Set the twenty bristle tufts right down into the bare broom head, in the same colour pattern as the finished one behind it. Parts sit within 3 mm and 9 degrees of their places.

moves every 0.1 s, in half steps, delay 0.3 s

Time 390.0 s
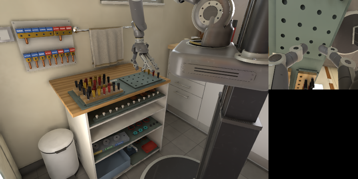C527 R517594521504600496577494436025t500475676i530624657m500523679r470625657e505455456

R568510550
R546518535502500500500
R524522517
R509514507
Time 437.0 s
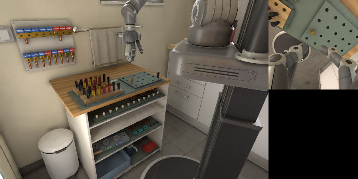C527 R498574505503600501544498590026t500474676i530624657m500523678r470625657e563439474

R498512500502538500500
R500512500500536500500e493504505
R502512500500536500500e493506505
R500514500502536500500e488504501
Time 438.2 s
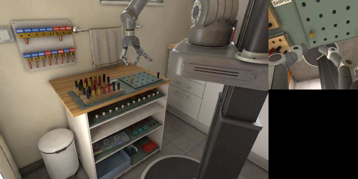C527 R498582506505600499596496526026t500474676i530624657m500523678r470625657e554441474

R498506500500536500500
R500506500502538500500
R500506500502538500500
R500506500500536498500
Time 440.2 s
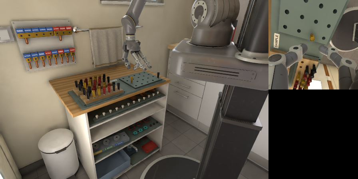C527 R498591506504600497579495439026t500474676i530624657m500523678r470625657e538441469

R500526500500500500500e480516502
R500514500
hold
hold
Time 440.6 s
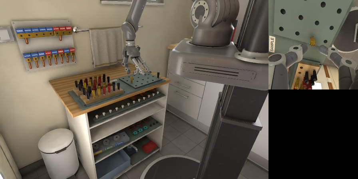C527 R498598506504600497579495439026t500474676i530624657m500523678r470625657e533446470

hold
R500510500500488500500e490506501
R500524500500478500500t500505499m500496500e482514502
R500530500500474500500t500506499e478518503
R500526500500474500500t500506500m500496500e480516500
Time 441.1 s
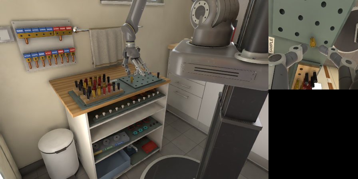C527 R498599506504600497580495440026t500474676i530624657m500523678r470625657e531447470

R500514498500484500500t500505500m500495500
Rt500504500
Rt500502500m500499500
R500498500t500502499i500498502m500496498r500499501
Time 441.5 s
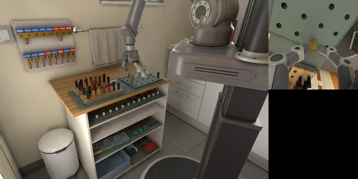C527 R498605506505600497590495456017t500480676i530624657m500519678r470625657e528450471

R500490500i500494505r500496503
R500480500t500503499m500495499r500494505
R498472498i500495504r500495504
R493470493500502500500i500494504r500493505
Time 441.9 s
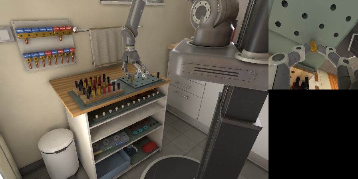C527 R498604506505600498590495457014t500481676i530624658m500518678r470624658e528449471

R482470488500514500500i500494504r500494505
R474474481500524500500i500494504r500494504e472482465
R460478472500528498500e454486453
R449484462500530498500e446492448
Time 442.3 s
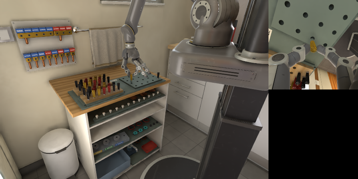C527 R497598505504600498589495455013t500481676i530615664m500518678r470616664e528445467

R443490458500530500500r500499501e441498445
R442496456500530500500e439502443
R441500457500530500500e439508441
R441502457500528500500e441512441
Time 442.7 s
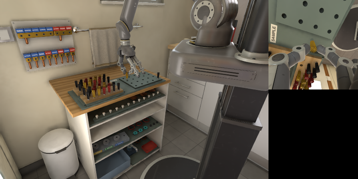C527 R485594497504600496575495434013t500481676i530611667m500518678r470611667e517443456

R442504456500516500500e447514442
R447506460e451516445
R454508465e460516452
R462510472e467518462
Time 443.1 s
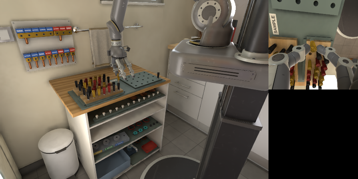C527 R474594488503600496561494421013t500481676i530611667m500518678r470611668e504445443

R474514481e475518475
R485516490e482516486
hold
R500502500
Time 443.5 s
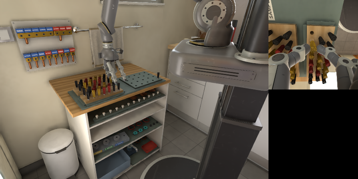C527 R464596481503600496561495421013t500481676i530611667m500518678r470611668e496449434

hold
hold
R500504498
R502506496e491506493
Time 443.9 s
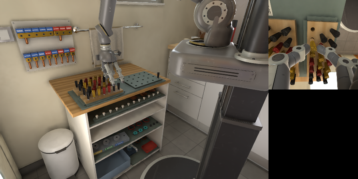C527 R463598480503600496561495421013t500481676i530611667m500518678r470611668e495450433

R502510498e487510489
R500514498e489512493
hold
hold
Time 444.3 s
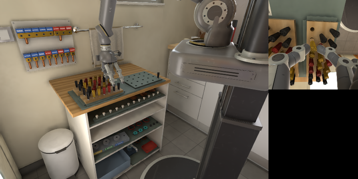C527 R463599480503600496561495421013t500481676i530611667m500518678r470611668e493452432

hold
R500500500
hold
hold
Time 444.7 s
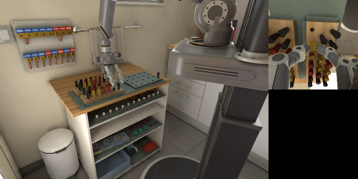C527 R463600480503600496561495421013t500481676i530611667m500518678r470611668e493453432

R500506502
R500512502t500502499m500496498e489512495
R500510502t500501500m500499500e487514489
R500506500t500499500m500501500e491508489
